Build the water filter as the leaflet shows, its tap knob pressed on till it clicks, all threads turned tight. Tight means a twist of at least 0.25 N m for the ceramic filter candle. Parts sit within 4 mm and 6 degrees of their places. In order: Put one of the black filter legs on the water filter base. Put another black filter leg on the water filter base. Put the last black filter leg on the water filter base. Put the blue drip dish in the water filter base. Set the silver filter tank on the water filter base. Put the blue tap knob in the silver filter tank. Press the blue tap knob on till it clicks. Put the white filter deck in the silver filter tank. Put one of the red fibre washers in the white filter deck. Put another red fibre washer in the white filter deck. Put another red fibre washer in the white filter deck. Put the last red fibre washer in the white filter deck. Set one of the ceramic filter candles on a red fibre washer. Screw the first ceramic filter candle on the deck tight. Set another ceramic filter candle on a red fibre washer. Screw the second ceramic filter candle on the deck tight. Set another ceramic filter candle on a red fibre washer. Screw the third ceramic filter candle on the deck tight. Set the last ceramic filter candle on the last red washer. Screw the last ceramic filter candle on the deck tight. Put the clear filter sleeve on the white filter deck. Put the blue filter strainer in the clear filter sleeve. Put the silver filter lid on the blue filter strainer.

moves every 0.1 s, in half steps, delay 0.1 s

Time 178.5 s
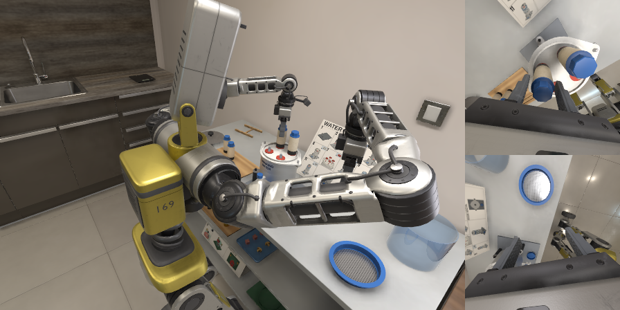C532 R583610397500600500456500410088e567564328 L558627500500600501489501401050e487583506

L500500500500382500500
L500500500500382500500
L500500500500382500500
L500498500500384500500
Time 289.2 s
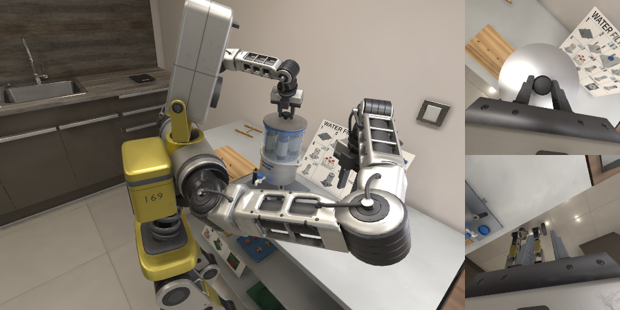C532 R578610381500600500539500408032e552571316 L557604489517589542593500462035e487553505

hold
hold
L500504500499500502519
hold
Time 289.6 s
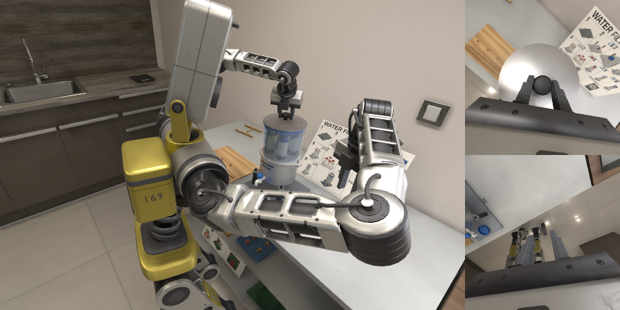C532 R578610381500600500539500408032e552571316 L557604489517589542593500462036e487553505

L500502500500500500500
L500500500
L500490500
L500470500
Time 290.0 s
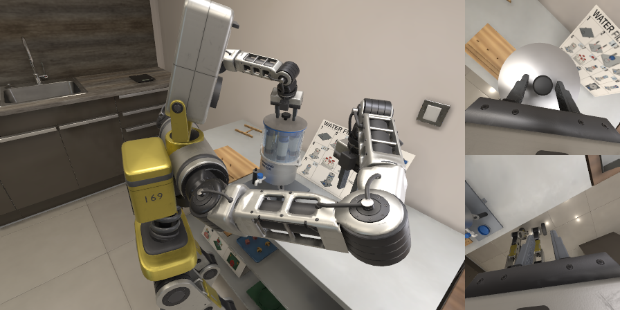C532 R578610381500600500539500408032e552571316 L557604489517589542593500462054e487553505

L497448498
L487432495
L467434486
L437450474e457472499
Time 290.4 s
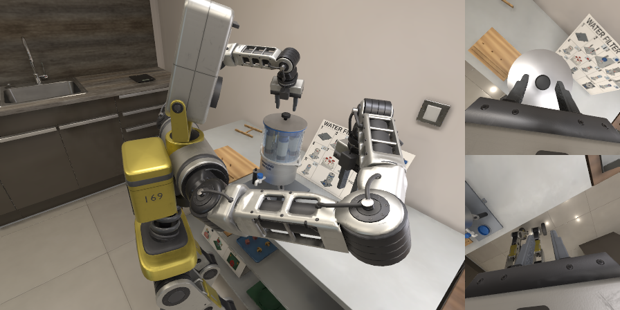C532 R578610381500600500539500408032e552571316 L556594489517589541593500462054e485550503

L416468465e446474507
L405482461e444482510
L408498463e450488511
L423512469e460494510
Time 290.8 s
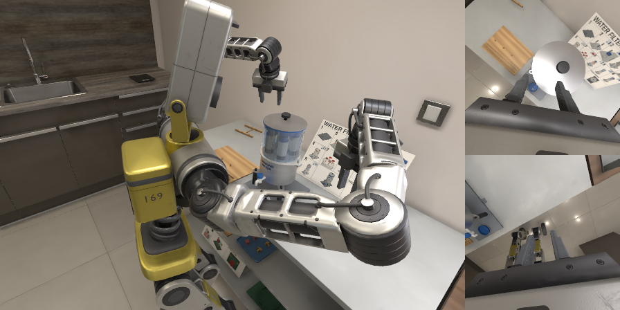C532 R578610381500600500539500408032e552571316 L536586480518589542592499462054e474545504

L450512479
L478502490
L495496497
hold
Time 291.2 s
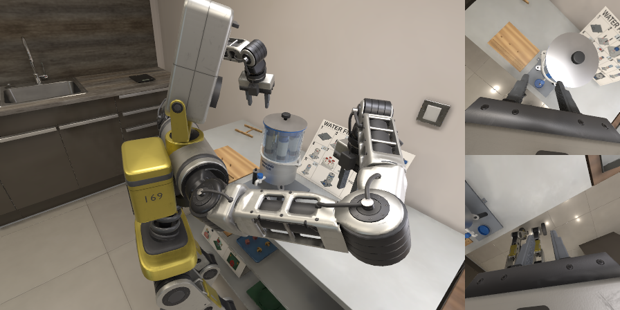C532 R578610381500600500539500408032e552571316 L527587477517589542593500462054e468544506

hold
L500500500
hold
hold
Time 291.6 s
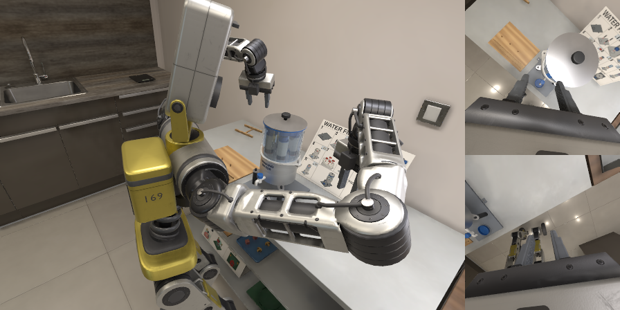C532 R578610381500600500539500408032e552571316 L527587477517589542593500462054e468544506

hold
hold
hold
hold
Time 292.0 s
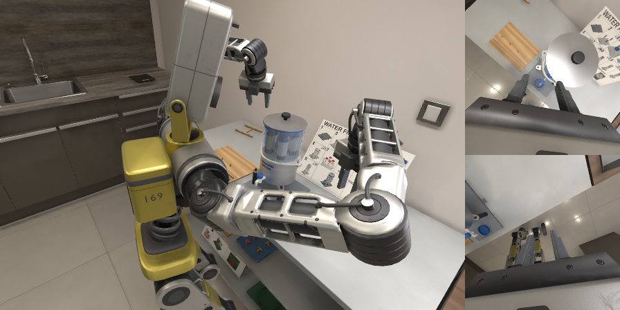C532 R578610381500600500539500408032e552571316 L527587477517589542593500462054e468544506

done
